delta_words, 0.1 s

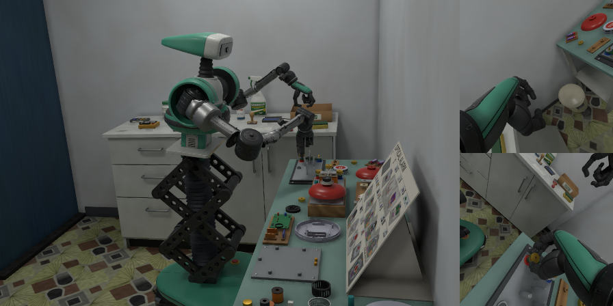R 277 601 2005, 0 100 -1, 10 1 100, 17, tips 14 32 124, 24 64 125, 6 66 125, -10 40 63, -21 39 56. L 338 455 2306, 0 100 0, -95 0 32, 12, tips 18 -28 106, 18 -66 108, 6 -43 74, -9 -40 66, -22 -39 59. Base. Camera 648, -2 28 96, 100 7 0

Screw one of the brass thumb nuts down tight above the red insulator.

R up 1 away 1 tipaway 1 cw 30 close 15t502511497i499494499m500494498r500500498l501501499 L away 1 open 1i500500499m500500500r500500500l500500499 B500500500
